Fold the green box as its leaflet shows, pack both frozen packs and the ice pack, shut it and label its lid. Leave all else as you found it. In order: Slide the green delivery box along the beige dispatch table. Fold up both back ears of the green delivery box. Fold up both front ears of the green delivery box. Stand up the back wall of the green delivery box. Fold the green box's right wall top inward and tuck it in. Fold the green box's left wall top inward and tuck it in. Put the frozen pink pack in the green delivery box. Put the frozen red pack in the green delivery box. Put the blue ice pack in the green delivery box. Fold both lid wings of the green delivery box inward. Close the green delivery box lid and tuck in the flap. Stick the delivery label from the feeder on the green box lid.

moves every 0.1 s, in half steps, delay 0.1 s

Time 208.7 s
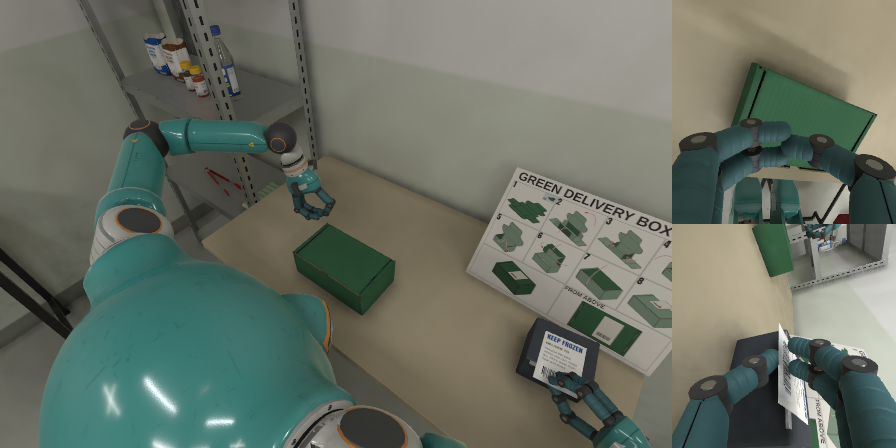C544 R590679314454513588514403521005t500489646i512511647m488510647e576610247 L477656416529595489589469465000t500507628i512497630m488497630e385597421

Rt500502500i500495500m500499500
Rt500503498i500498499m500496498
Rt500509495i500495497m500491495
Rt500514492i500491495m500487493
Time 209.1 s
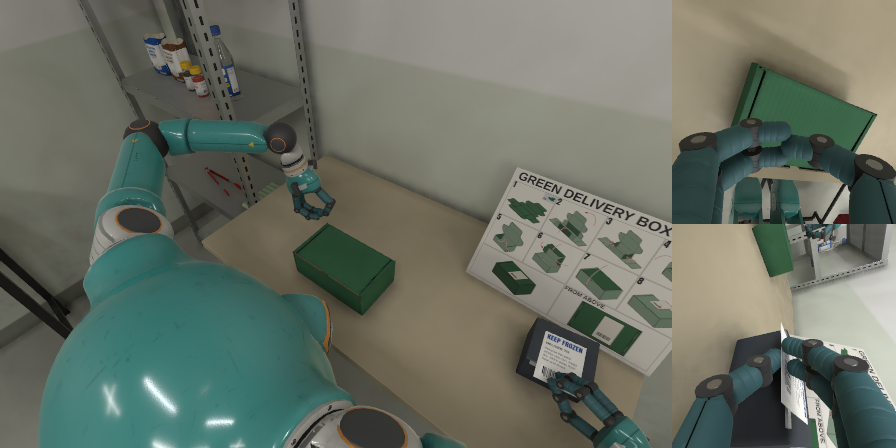C544 R590679314454513588514403521000t500492646i512506647m488509648e576610247 L477656416529595489589469465000t500507628i512497630m488497630e385597421

Rt500514492i500491495m500486493
Rt500514493m500486494
hold
hold
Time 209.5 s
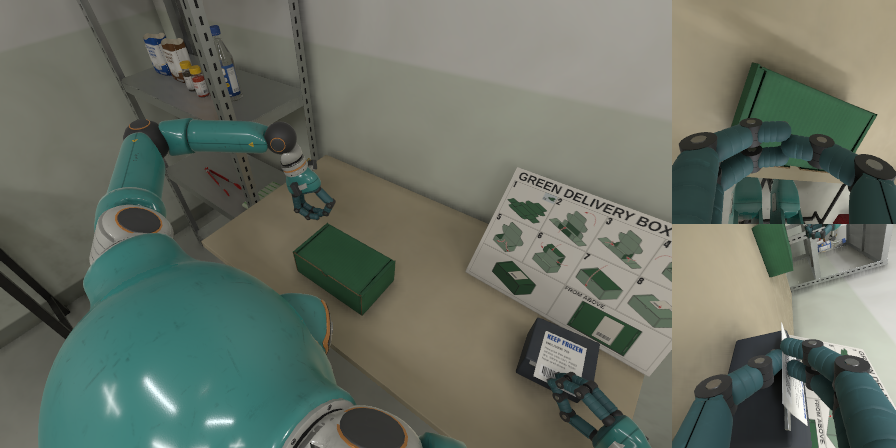C544 R590679314454513588514403521000t500494644i512505645m488508646e576610247 L477656416529595489589469465000t500507628i512497630m488497630e385597421

R496488492
R491468482497500501500
R482442471492500506500
R478420471489500507500
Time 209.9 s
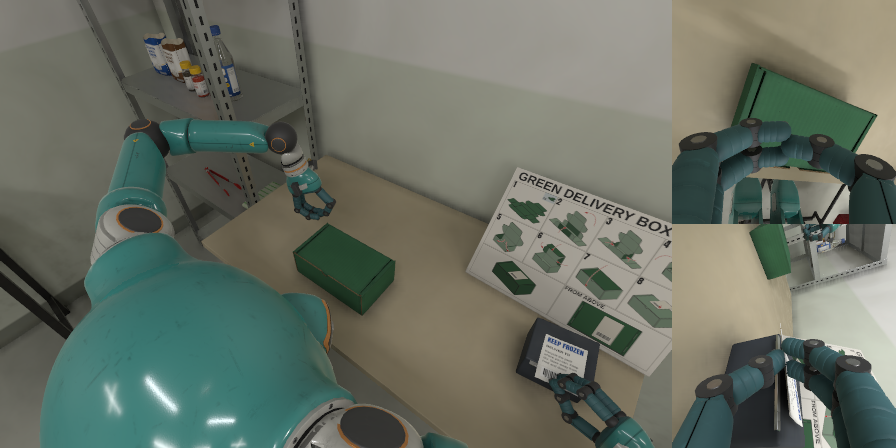C544 R588672311454514588516404524000t500494644i512506646m488507646e575602241 L477656416529595489589469465000t500507628i512497630m488497630e385597421

R465412484485500508500 L500500500
R450418504482500504500
R431442536479502499500
R417468565477504494500
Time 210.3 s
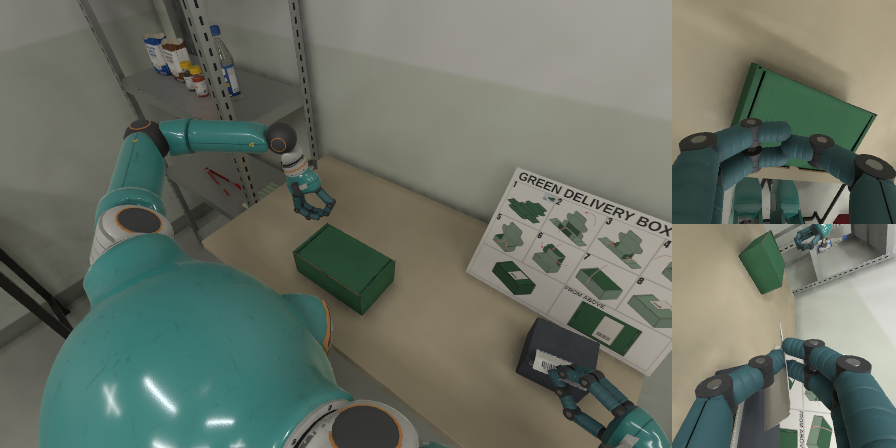C544 R580657310454523586518408534000t500494644i512506646m488507646e570588231 L477656416529595489589469465000t500507628i512497630m488497630e386597421

R408480579475504492500
R408484583476504490500
R408486583478504490500e503482516
R408486583478504490500i500489495m500489495 L501500503
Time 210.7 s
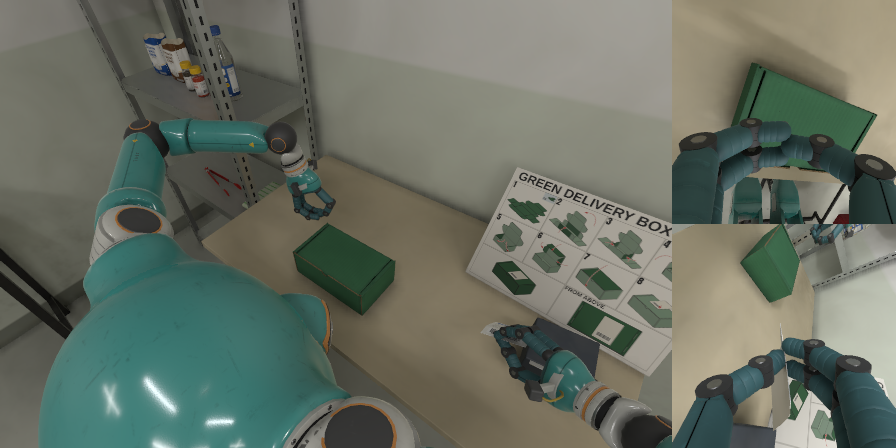C544 R560653327459541582514414550000t500494644i512506646m488507646e566580225 L477657416529595489589469465000t500507628i512497630m488497630e386597421

R408486583480504491500 L501500503
R408490583481506494500
R408488583485506495500
R408490583491506497500
